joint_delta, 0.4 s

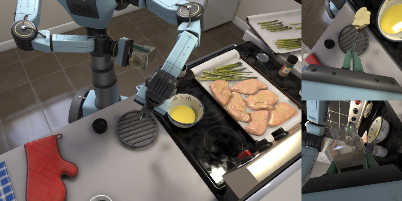R joints 75 -10 -107 101 -32 -36 -10, 256 326 191, 17 99 0, 45 -8 -89, 63. L joints 105 53 -113 69 -62 88 1, 500 388 163, -13 -25 -96, 17 95 -27, 8. Torso joints 361. Camera 989 489 890, -60 -10 -79, -23 97 4

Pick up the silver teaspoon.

R568478453543511426391490 L473533499433483516406498
